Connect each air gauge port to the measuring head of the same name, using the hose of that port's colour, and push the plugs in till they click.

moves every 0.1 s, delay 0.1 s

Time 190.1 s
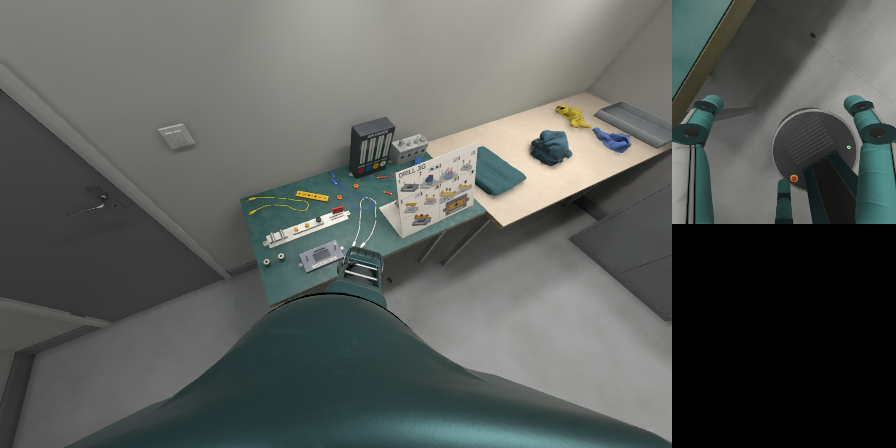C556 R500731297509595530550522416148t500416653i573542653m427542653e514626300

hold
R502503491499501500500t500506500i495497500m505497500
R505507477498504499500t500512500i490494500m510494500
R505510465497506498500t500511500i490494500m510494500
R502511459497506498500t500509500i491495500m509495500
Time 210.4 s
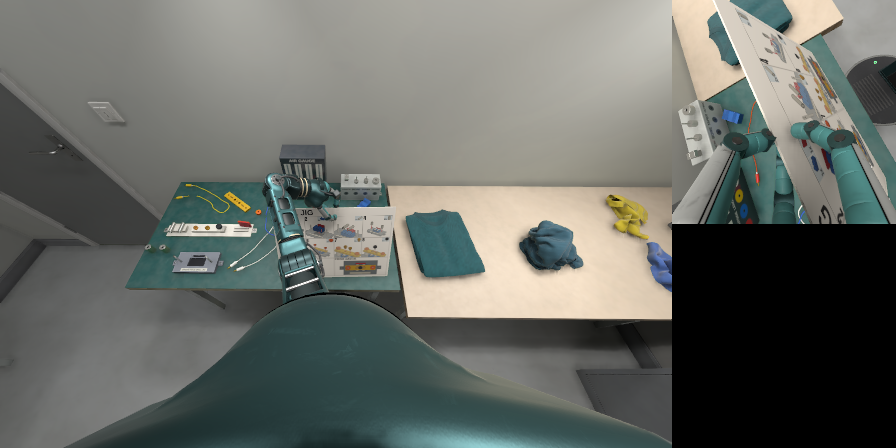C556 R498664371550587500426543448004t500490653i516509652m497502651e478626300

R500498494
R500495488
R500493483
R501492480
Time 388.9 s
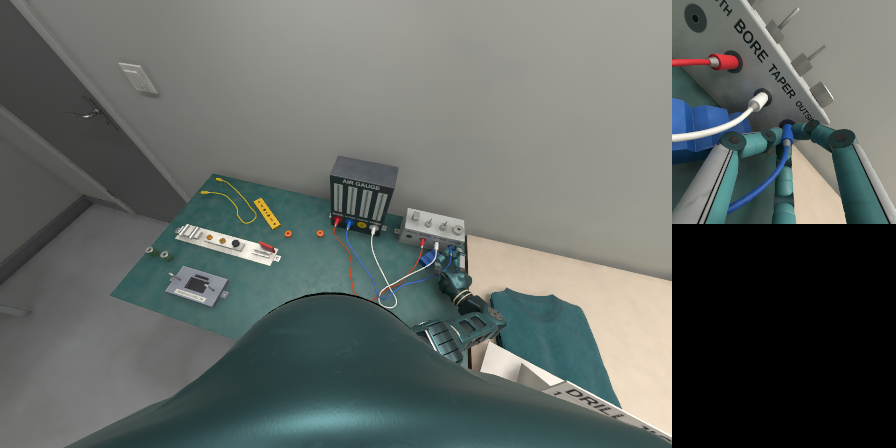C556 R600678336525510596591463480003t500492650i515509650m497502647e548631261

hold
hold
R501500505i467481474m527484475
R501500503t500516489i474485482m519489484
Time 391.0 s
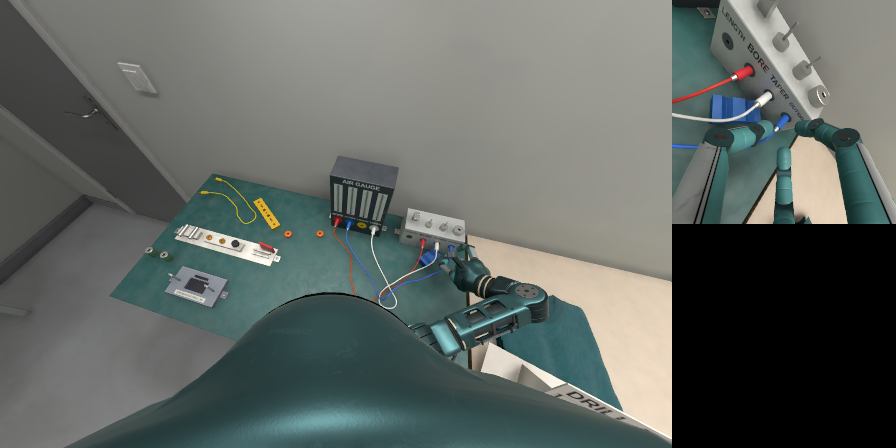C556 R596665325517558580596471501031t500476653i521512653m479512652e541636259

R485499504499502502500t500504500i497498500m502499500
R468498509498505504500t500506500i495497500m504498500
R455498514497506505500t500506500m504498500
R449499516496507506500t500506500i495497500m504498500
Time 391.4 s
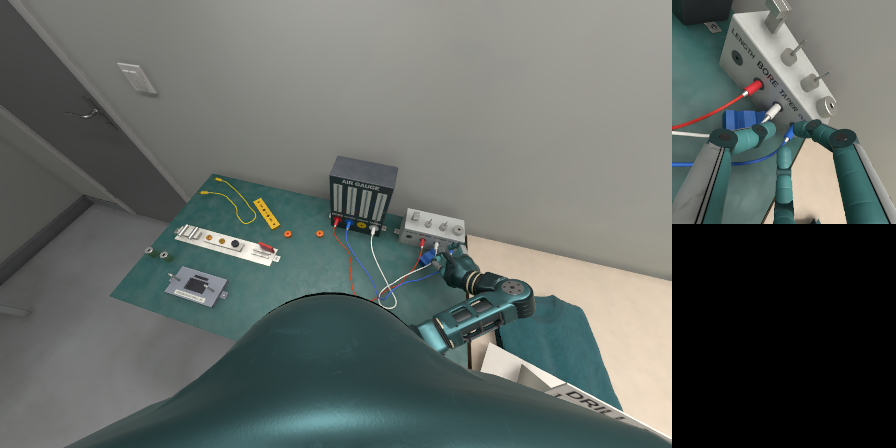C556 R587665328519560577597475496024t500481653i517510653m481511652e535639259

R447500516496507506500t500506500i495497500m504498500
R448500515496506506500t500506500i495497500m504498500
R448499515496506507500t500506500i495497500m504497500
R447499515496506507500t500506500i495497500m504497500
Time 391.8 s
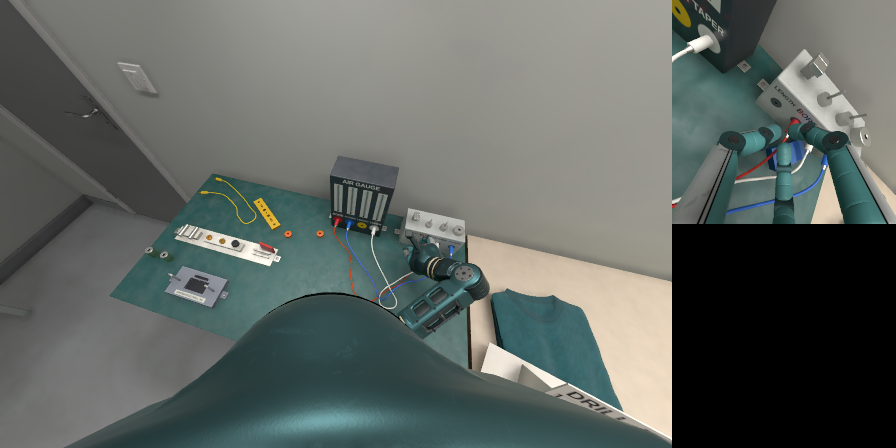C556 R568665334520566572598482489013t500487653i513507653m485509653e520645258

R447499514495505507500t500506500i495497500m505497500
R448499514495505507500t500505500i495497500m505497500
R448499514495505508500t500503499i495497499m505497500
R447498514495505508500m505497500
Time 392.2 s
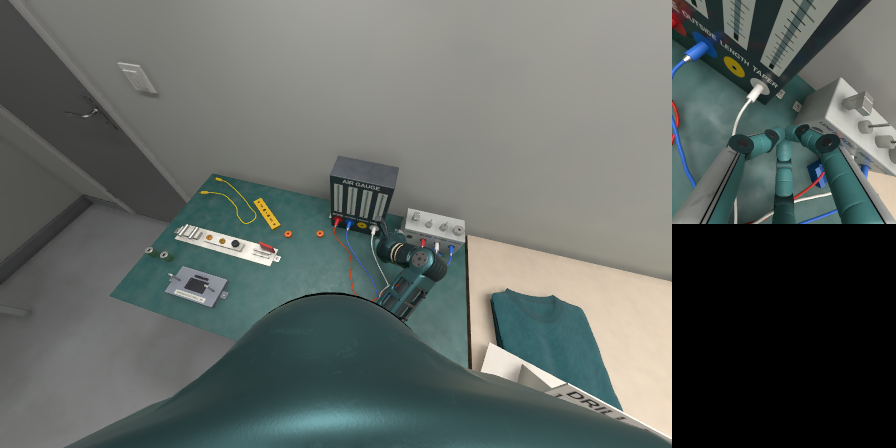C556 R542665341519574564598492480001t500493654i508505654m491505653e509647257

R447498513494505507500t500504498i495497497m503498498
R447498513494505507500t500506497i493496496m505497497
R448498514495505508500
R448499514495505508500t500506497i493496496
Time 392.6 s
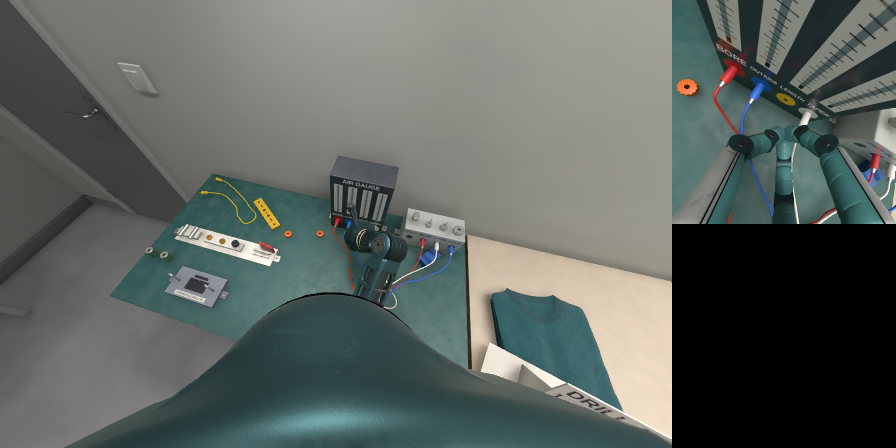C556 R522664347516581557596499474000t500493654i507504654m492505653e503648257

R448500514495504507500
R448501515495504507500
R447501515494505508500m505497497
R448501514494505508500t500505497i494496496
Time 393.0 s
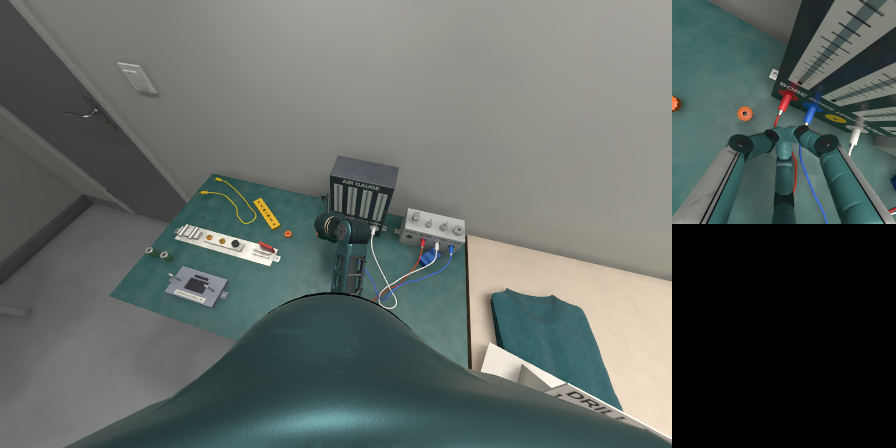C556 R500664353512586549594507467000t500493653i507504654m492504653e500647262

R448501514494505508500
R448500514494505508500
R448499514494504508500i494497497
R448498514495504507500
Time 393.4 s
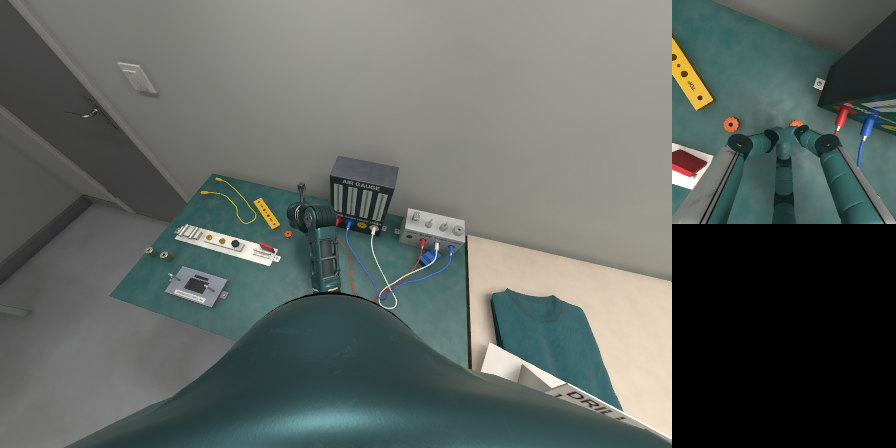C556 R474665360504592539589514457000t500493653i507504653m493504653e495645270

R448498514495504507500t500504498
R448499513494504508500m504498498
R448501513494505508500i495497497
R448504514494505508500
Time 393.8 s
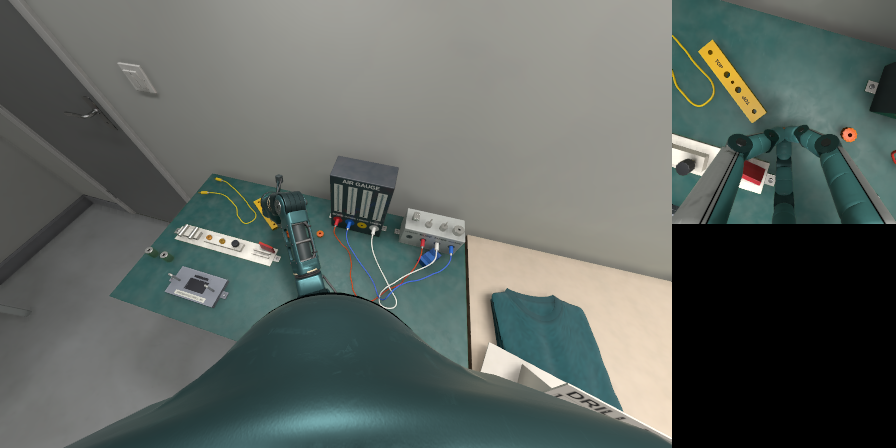C556 R451665366496595531584519450000t500493653i507504653m493504653e487640281

R449508515494505508500
R450512515494505508500
R453516514494504507500t500504497
R458519513495504507500
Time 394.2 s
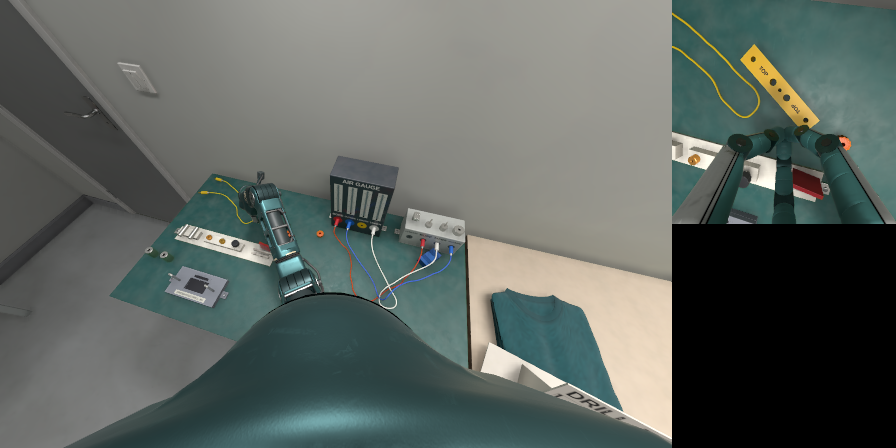C556 R432668372489597523579523443000t500493653i507504653m493504653e477633290

R466518510496504507500
R475515507497503505500t500504498
R487508504498501503500
R496503501
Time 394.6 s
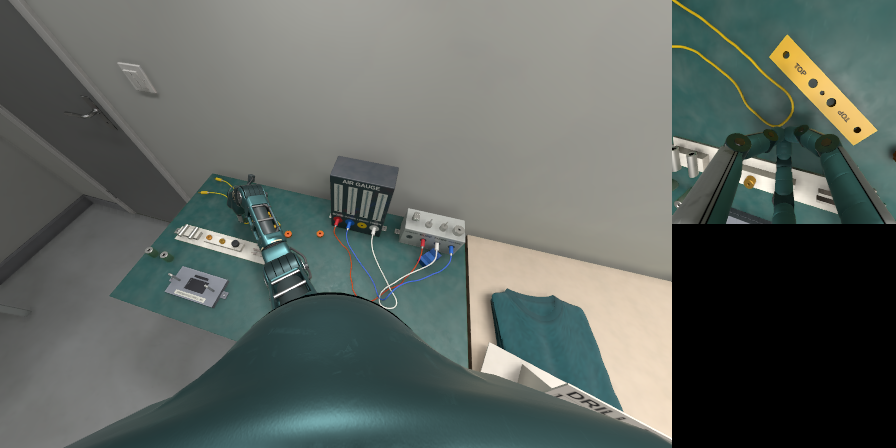C556 R415676376481597516573525437000t500493652i507504653m493504653e470626296

hold
hold
Rt500504498
Ri496498497m504498497
R498503503501501500500
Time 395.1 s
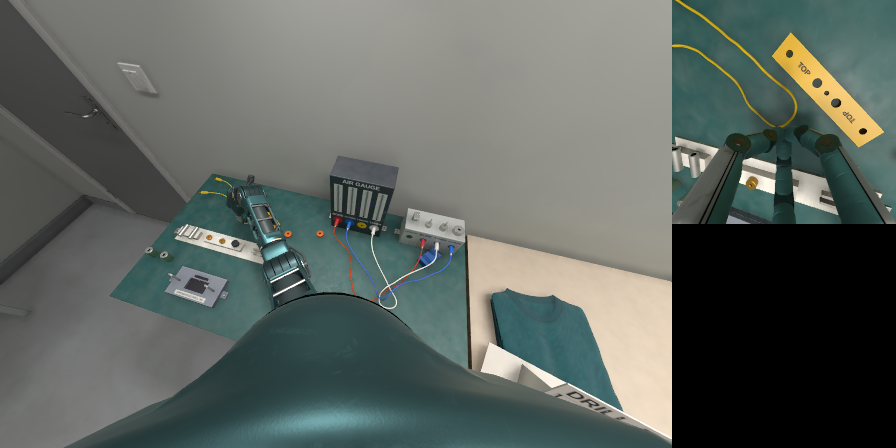C556 R415676376480597516573525437000t500493653i507504653m493504653e470625297

R493509509501503501500
R490514512502504502500
R490517512502505502500
R492517508502504501500
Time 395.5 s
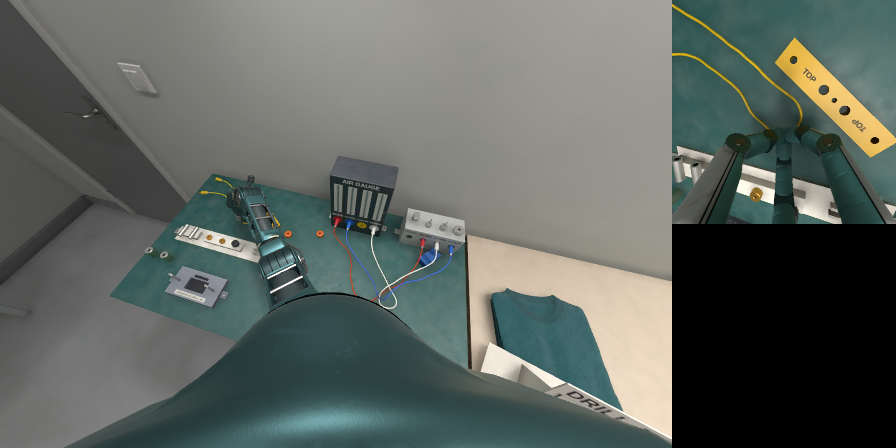C556 R413680380480596518570527434000t500493652i507504653m493504652e468622299

R496514504501503501500
R501509499500500500500t500503498
R505503494500495499500
R509501489499491498500
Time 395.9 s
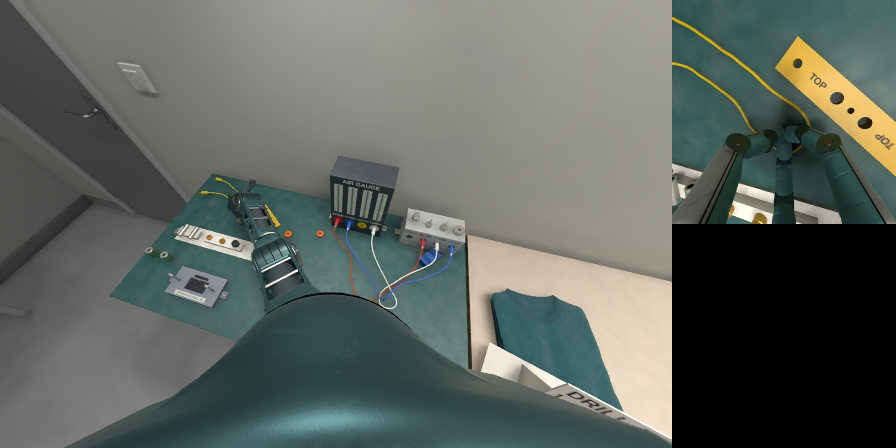C556 R411685382480596520568529432000t500493652i507504652m493504652e466618302

R512501486498488497500
R513501484497485496500t500505498
R515501482497483496500t500508497i491495496m508496496
R516501482497482496500t500511495i488493493m511494494
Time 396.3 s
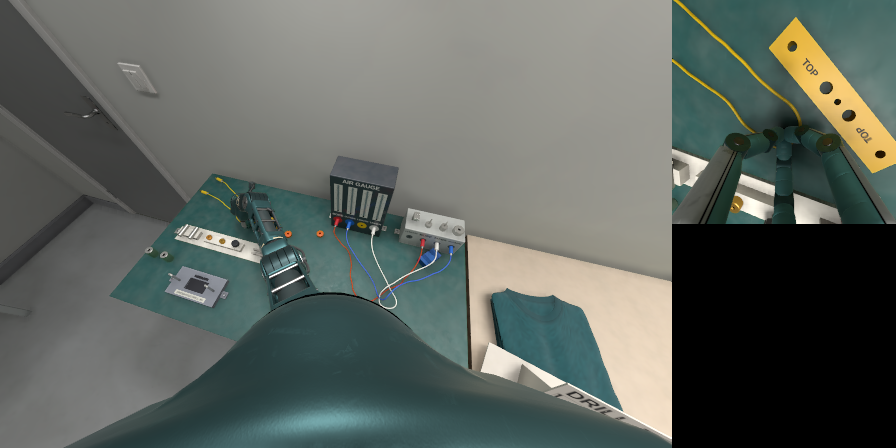C556 R415686376481597515579524444000t500493652i507504652m493504652e470623299

R517501483497482495500t500511495
R519501484497482495500t500511495i488493493
R520501484498482495500t500511495
R521501484498483495500i487493493
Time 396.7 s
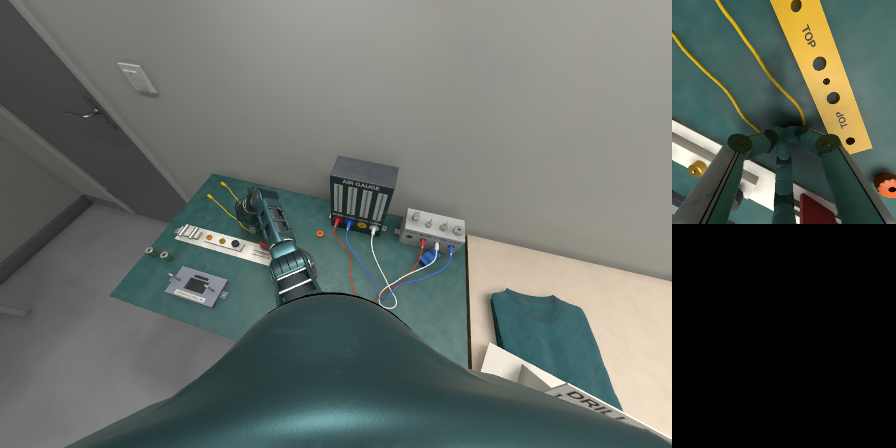C556 R422686368484599507593517467000t500494653i506504652m493504652e474626298

R523501483498483494500
R526501483498484494500t500512495
R528501482499487495500
R529502482499491496500t500512494i487492492
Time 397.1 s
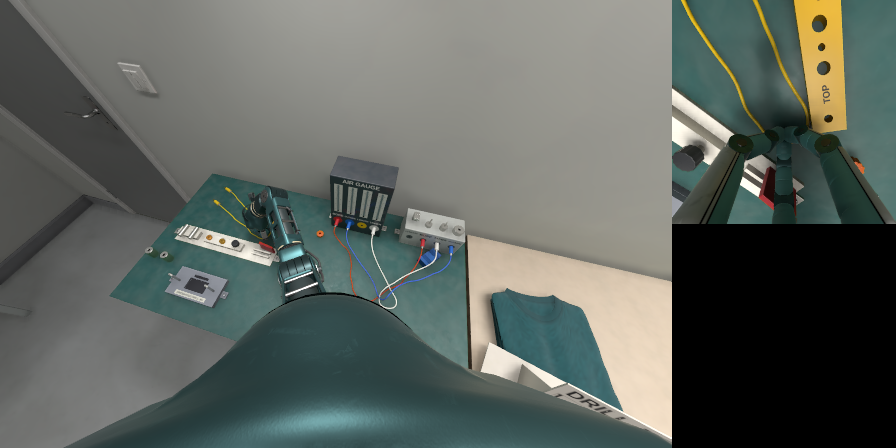C556 R432686361491600502599509491000t500494653i506504653m493504652e478629296

R529502482499496496500
R529502482499501496500
R529502482499505496500
R529502481499509497500
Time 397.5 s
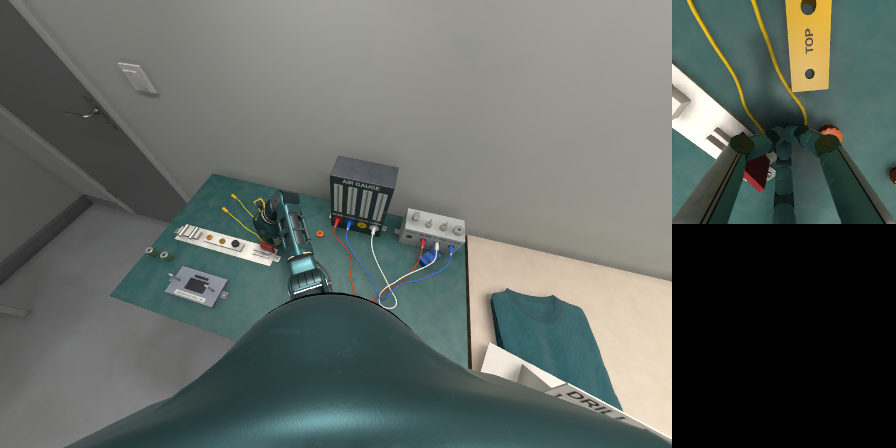C556 R444686353496600501600504499000t500494653i506504653m493504652e483635289

R529502481499513497500
R528502480499515498500
R527502479499515498500
R527502479499515498500
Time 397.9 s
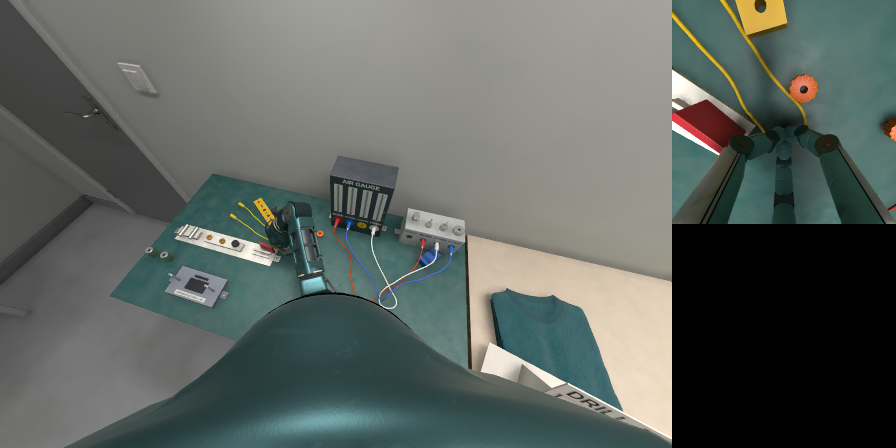C556 R455686346499600501599501486000t500494653i506504653m493504652e489642278

R527502479499515498500
R526502479499514498500
R525502479499513497500
R522502481499512497500
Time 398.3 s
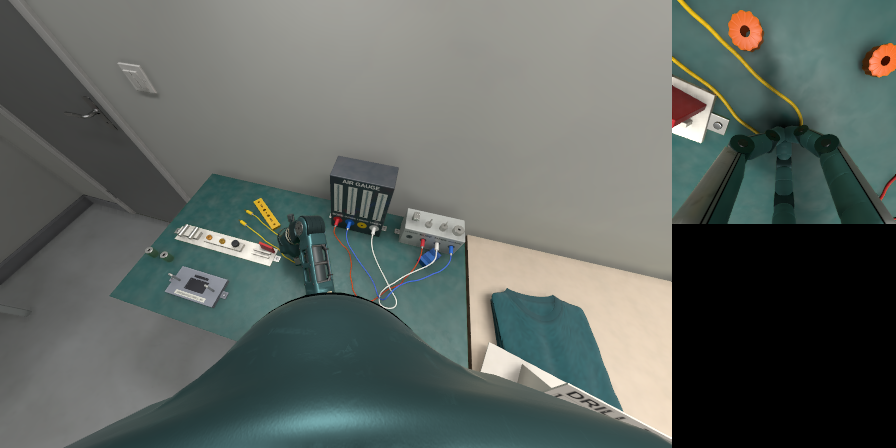C556 R467686335501600500593499463000t500494653i506504653m493504652e494646266

R519502483499510498500
R514502487499507499500
hold
R502503499
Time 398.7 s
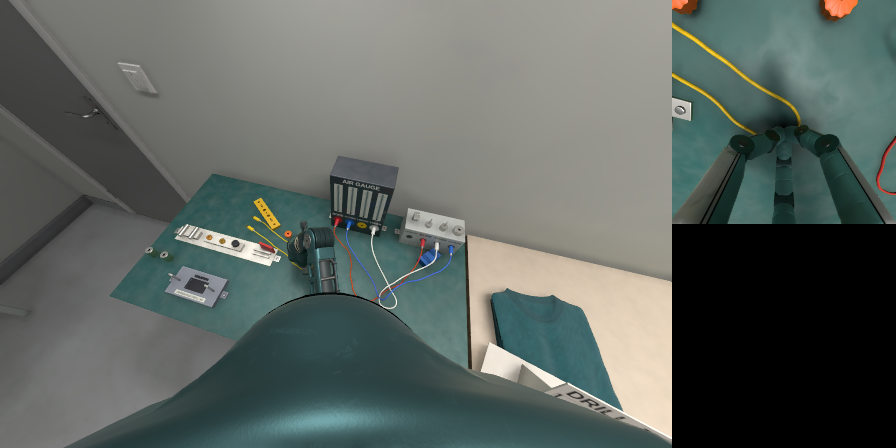C556 R475686328503600499587497451000t500494653i506504653m493504652e496648258

hold
hold
R507502495499501499500
R514503489
R519503484499501498500
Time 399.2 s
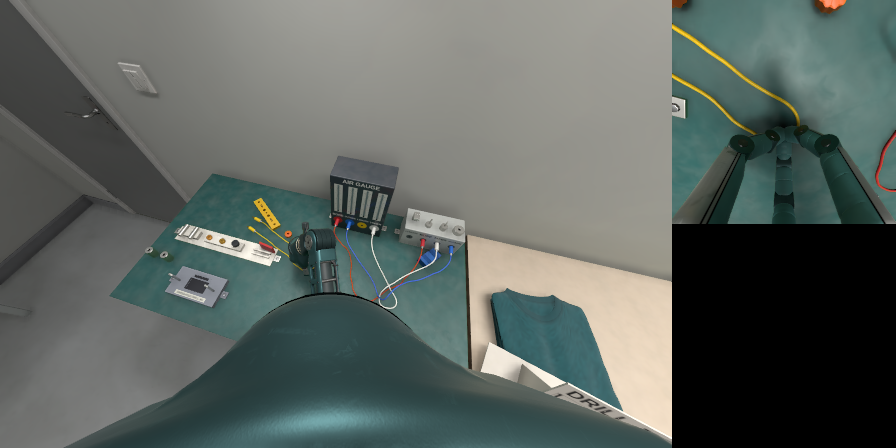C556 R477686327504600498587496451000t500494653i506504653m493504652e496648257

R522503481
R523503481498501497500
R523503481498501497500
R522503481498501497500
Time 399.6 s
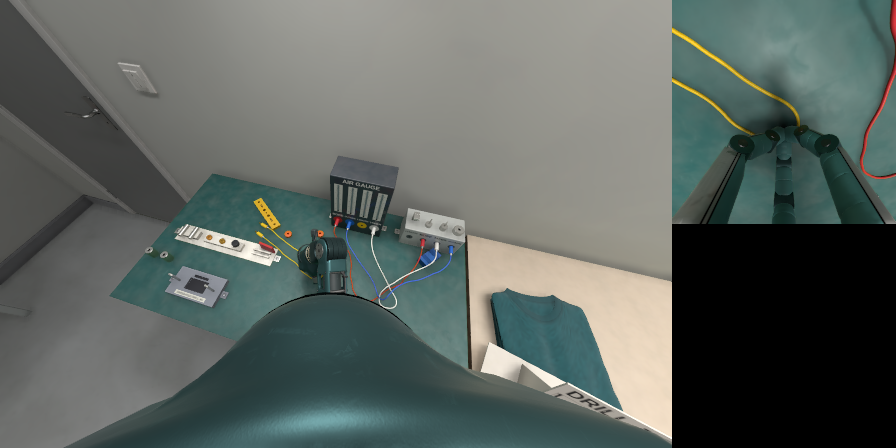C556 R485686320506600498587494451000t500494653i506504653m493504652e497649250

R522503481498501497500
R523503481497501496500
R523503481497501496500
R522503480498500496500
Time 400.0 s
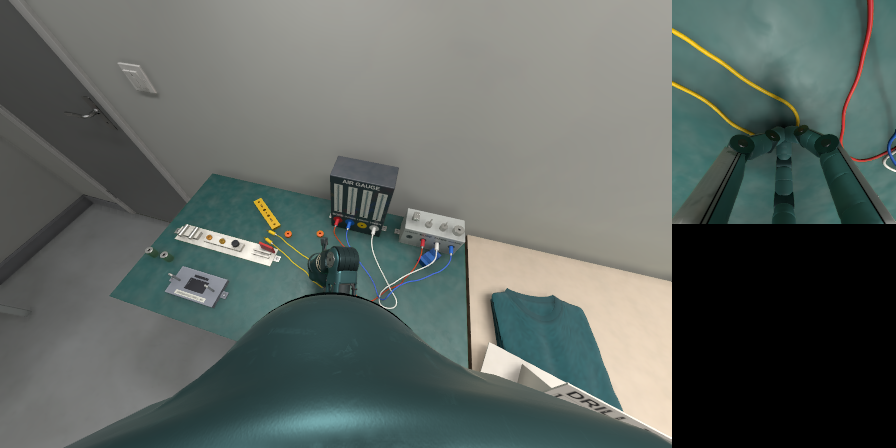C556 R494685311509599495586489450000t500494653i506504653m493504652e497649244

R521503479498500497500
R519503477497501496500
R517503476497501496500
R513503475498501496500
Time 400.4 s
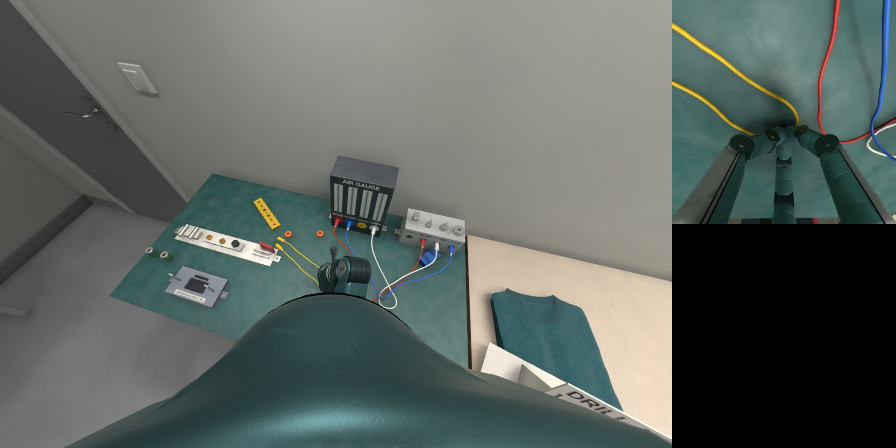C556 R503685302514599493586484451000t500494653i506504653m493504652e496649238

R510503475498501497500
R507503478497501497500
R505503483498501497500
R504503490
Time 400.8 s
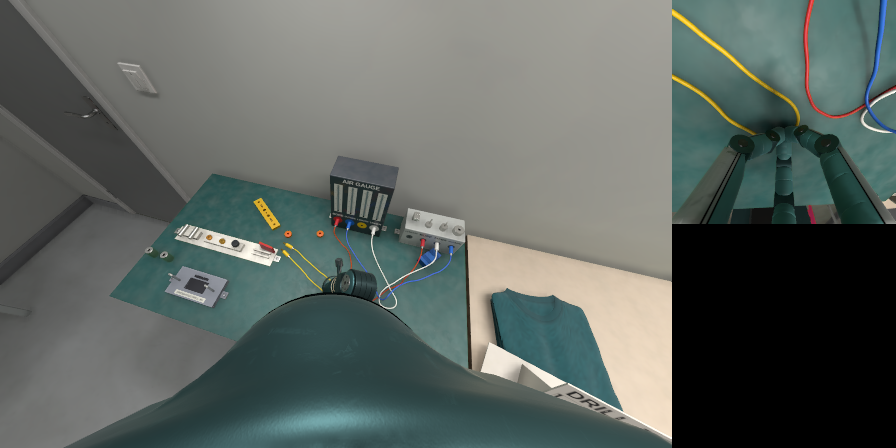C556 R507685292518598490585480451000t500494653i507504653m493504652e493648230

R502503496
hold
hold
R501501500
R501496500e500492500
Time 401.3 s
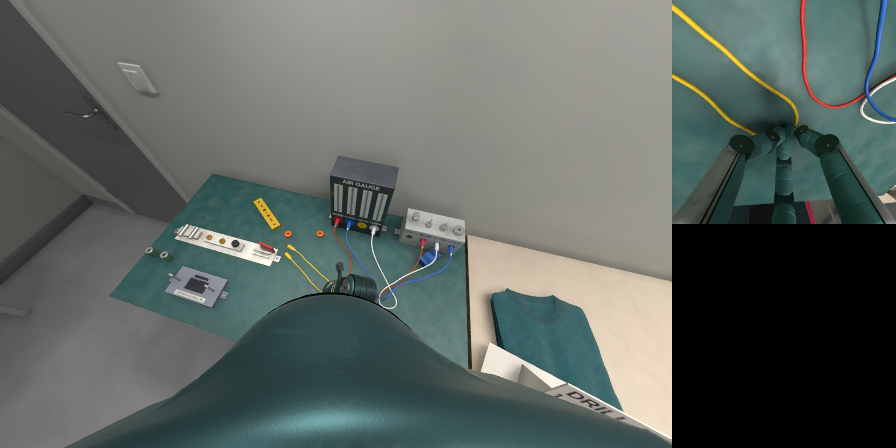C556 R508685290519598490584478451000t500494653i507504653m493504652e492647228

R500487501e500483500
R500478501e501478501
R500473501e501479503
R500476501e501480502
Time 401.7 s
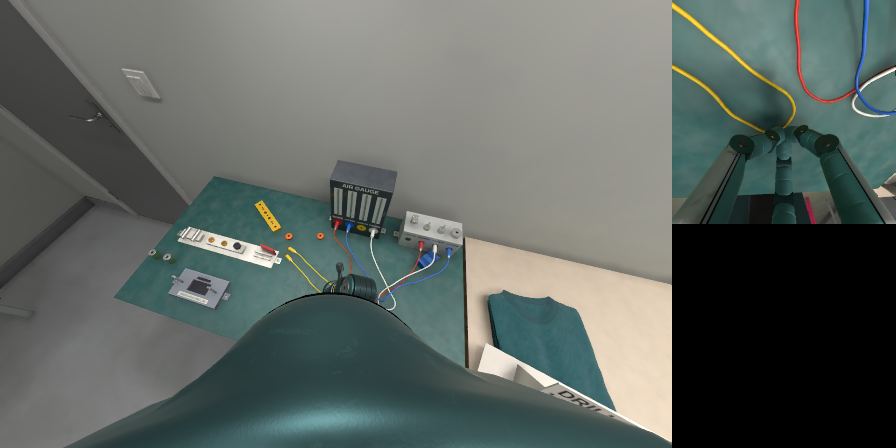C556 R508686290519598489584478451000t500494653i506504653m493504652e492647228

R500480500t500507496i491495495m507496496e500480501
R500481500t500504497i494497497m503498498e500480500
R500480500e500480501
R500481500e500480500
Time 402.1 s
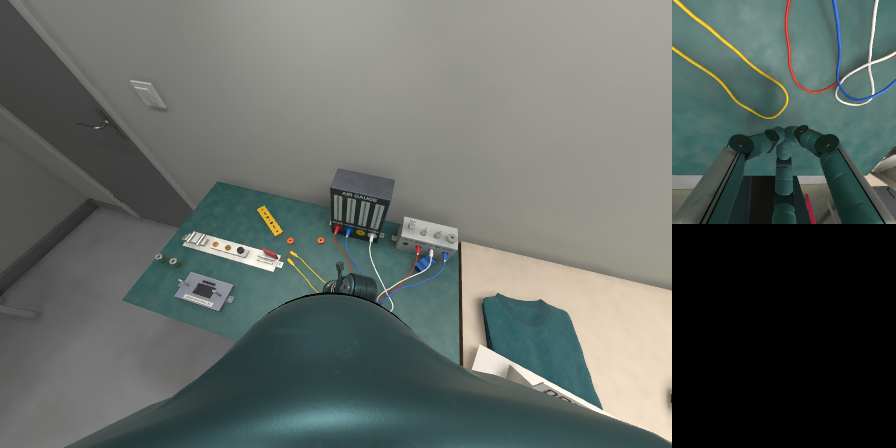C556 R508685290519598489584478451000t500494653i507504653m493504652e492646228

R500481500i495497497e500480500
R500484500e500480499
R500491500t500504498e500484498
Re500492499
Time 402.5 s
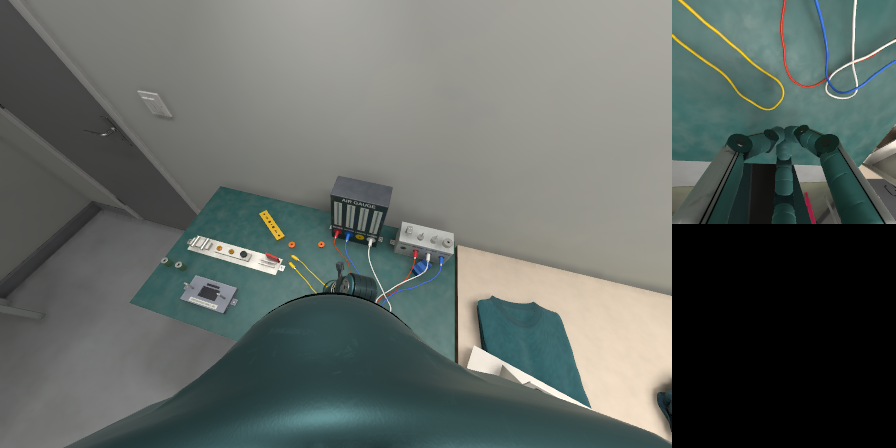C556 R508685290519598489584478450000t500493653i507504653m492504652e492646228

hold
hold
Ri495497497
hold
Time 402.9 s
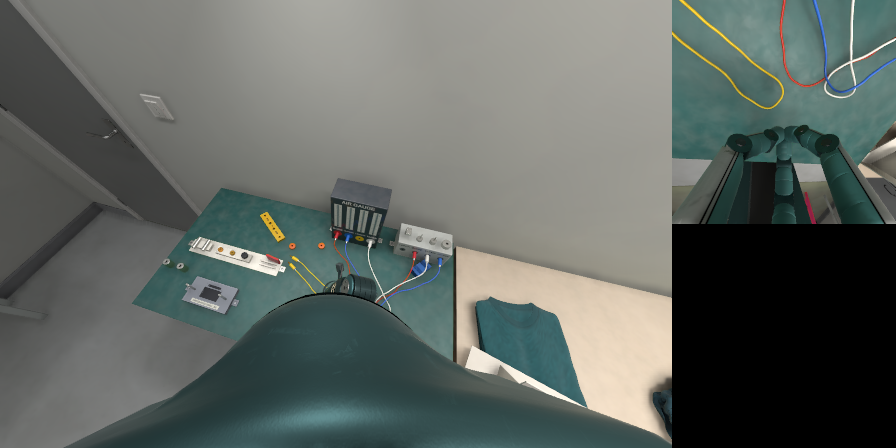C556 R508686290519598489584478451000t500493653i507504653m492504652e492647228

R496500505501495500500t500501498i498499498m501499499
R489502514503488501500t500491499i506504499m494503500
R484503519504483502500t500482500i515509500m487507501
R483503520505482502500t500482500i516509500m486508500
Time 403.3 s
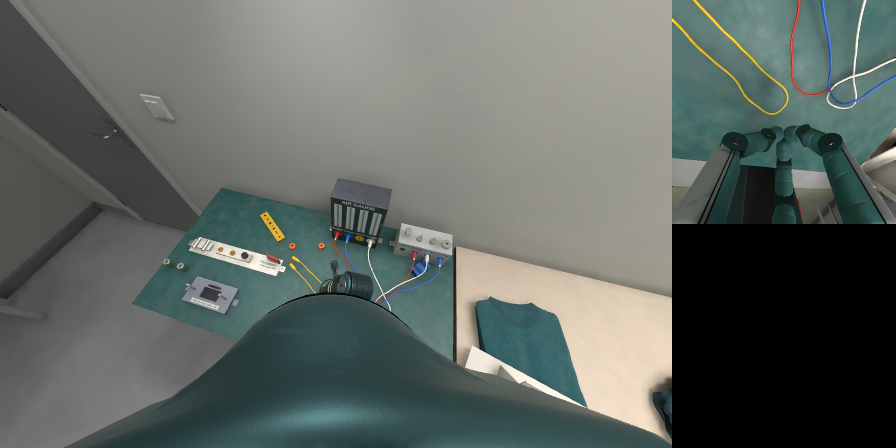C556 R505687294520598494589480460006t500488652i509505652m490506652e493648229

R483503519505482502500t500489500m490506500
R482503519505482502500i505503500m495503500
R482503518505482502500
R483504518506482502500
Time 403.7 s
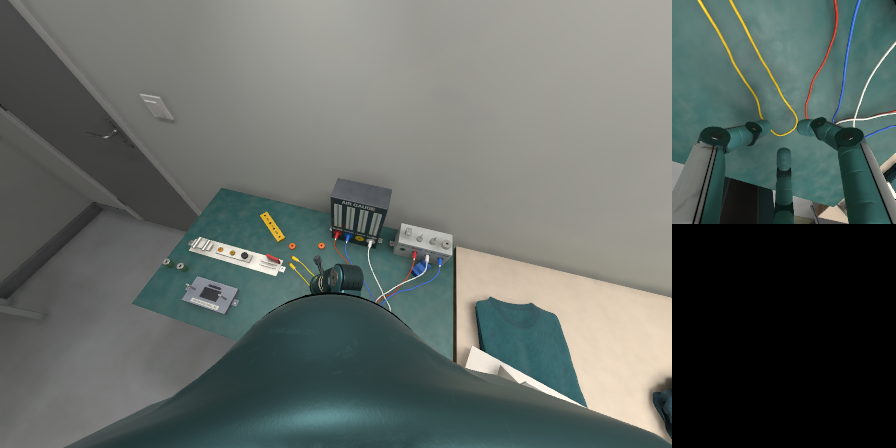C556 R497688302517598506597484484036t500473652i523513652m478513652e495648233

R483504518506482502500t500501500
R483504517505483501500i499500500
R482504517505483501500
R482504517505482502500
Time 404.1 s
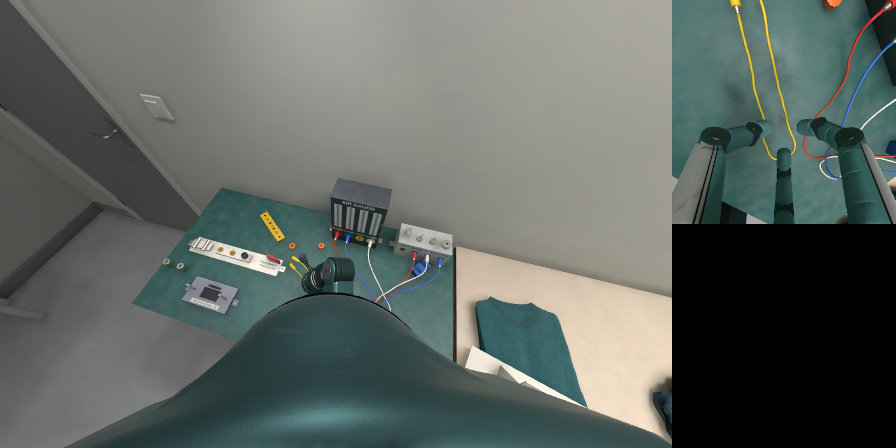C556 R491690309513598517599486506035t500474652i523513652m478513652e497649237

R482504518505482502500
R483505518505482502500
R483505518505482502500
R483504517505482502500
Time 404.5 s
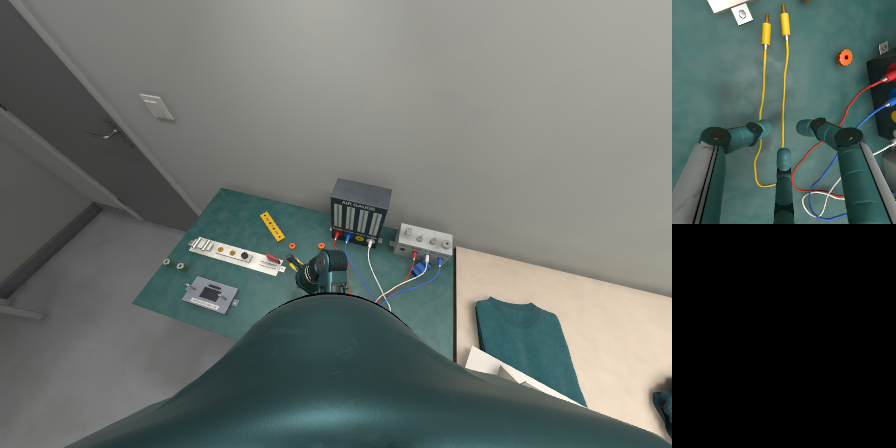C556 R483692317505596527594486531035t500474652i522513652m478513652e497649243

R483504517505482502500
R484504517505483502500
R484505517505483501500
R483505517505482501500
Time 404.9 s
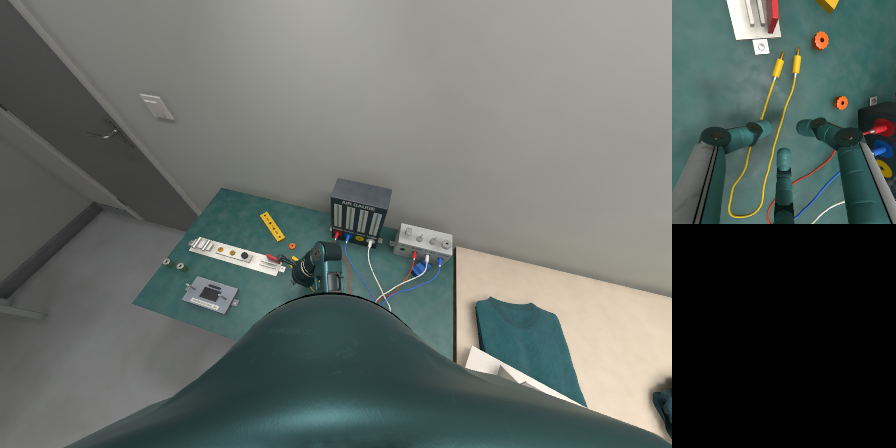C556 R474694326493594535581485556035t500474652i522513652m478513652e497649251

R483505518505482502500
R484505518505482502500
R485506517505482502500
R486506517505482502500
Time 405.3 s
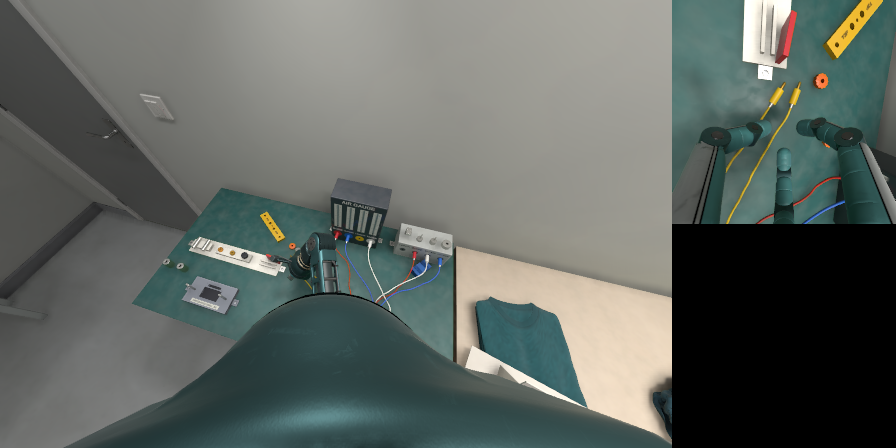C556 R467696334482591538564481575035t500474652i522513652m478513652e496648259

R488506516505482501500
R491506515504482501500
R493506513503482501500
R496506512503482501500
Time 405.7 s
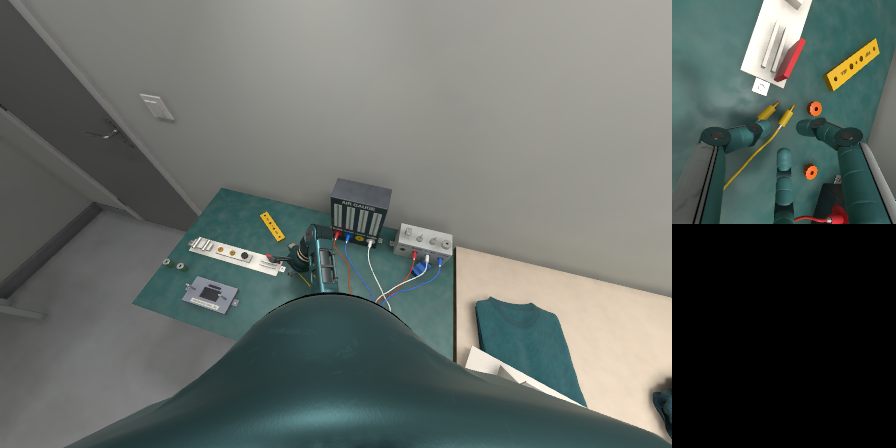C556 R462699341469588537542477588035t500474652i522513652m478513652e495646268

R499506510503482501500
R501505509502481501500
R501503506501486501500
R500501503500494500500
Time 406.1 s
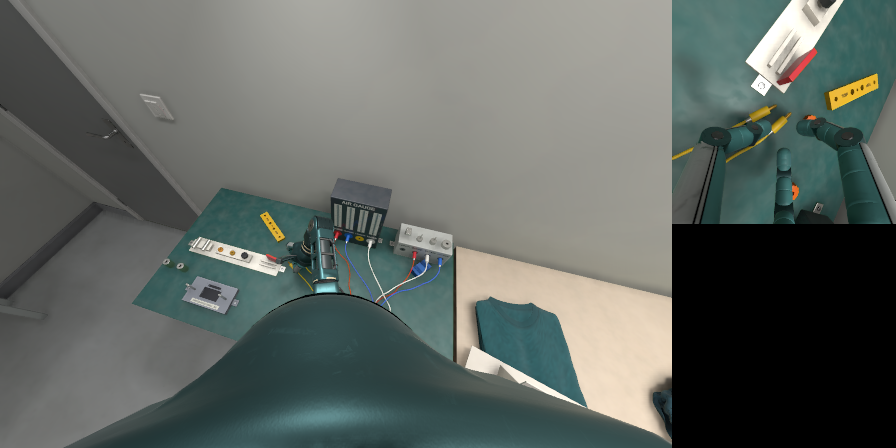C556 R461701345459586531517474595035t500474652i522513652m478513652e494642277

hold
hold
R500500500500500499500
R498504502496500494500
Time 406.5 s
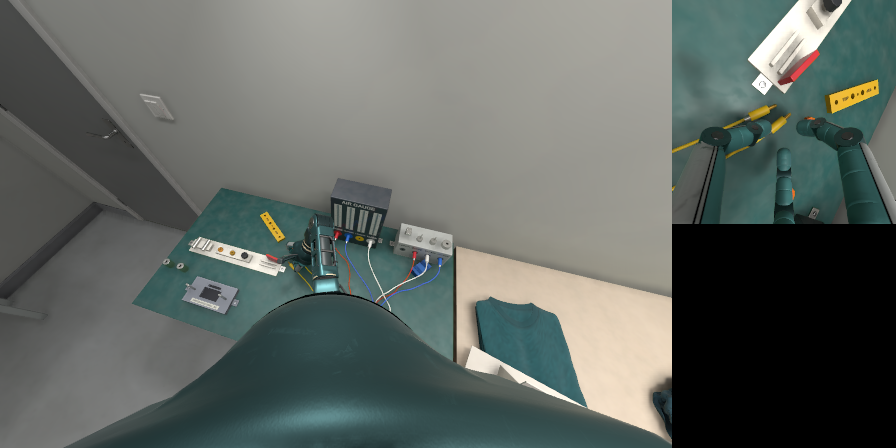C556 R461702345458586529515475596035t500474652i522513652m478513652e494641280

R495508504493500489500
R495509505491499486500
R496509504491499486500
R497509503491499487500
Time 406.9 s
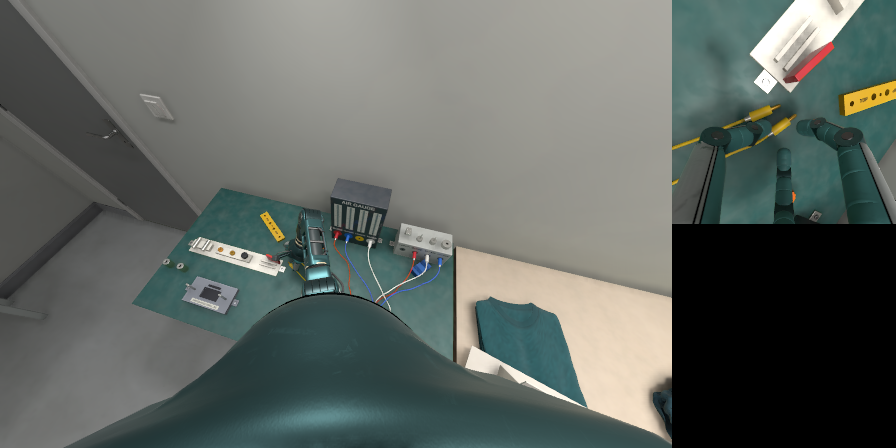C556 R460705346472594519510483598035t500474652i522513652m478513652e490638287

R498509501492499488500
R498507498495500492500
R498505497t500502500i498499500m502499500
R499506497t500504500i496498500m504498500
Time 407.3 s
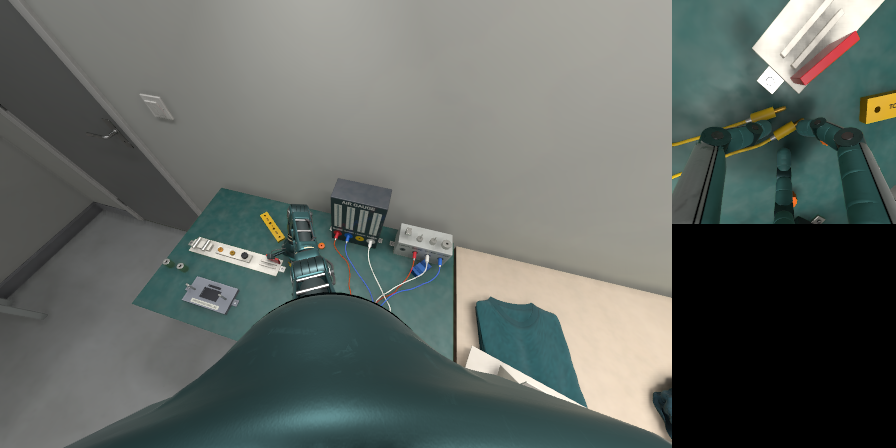C556 R460709346486599510508491599035t500474652i522513652m478513652e484630297

R500508498t500504500
R500506499t500504500i500500501m504498500
Rt500504500i499500500m504498500
Rt500504500m504498500
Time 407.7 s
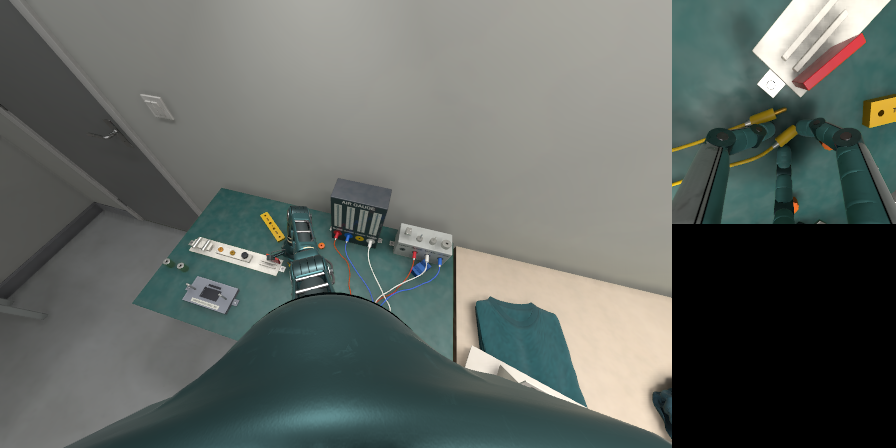C556 R459710346485598511508490599028t500479652i522513653m482511652e484630298

R501504500t500504500m504498500
Rt500504500m504498500
Rt500504501m504498501
Rm504498501
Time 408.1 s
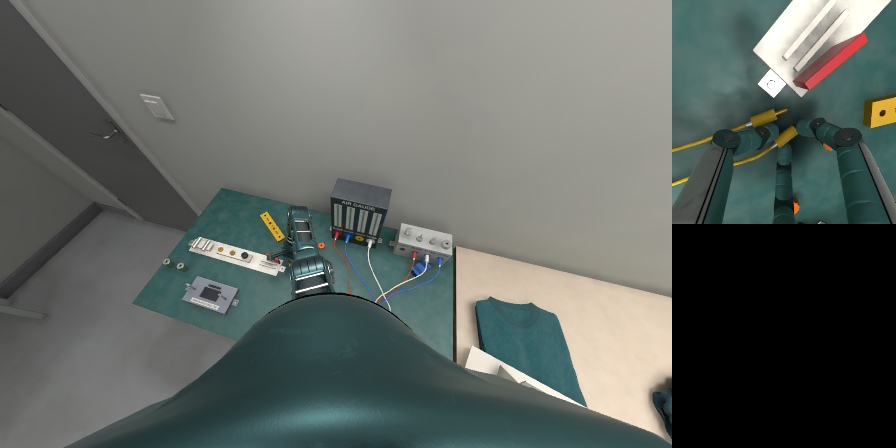C556 R459710346485598510508491599021t500484652i522513653m486508652e484630298

Rt500501499i496498498m503498498
Rt500505496i490494495m508495494
R501501499503500504500t500514492i480489490m518490487
R502498498506500508500t500522487i472484483m527484479
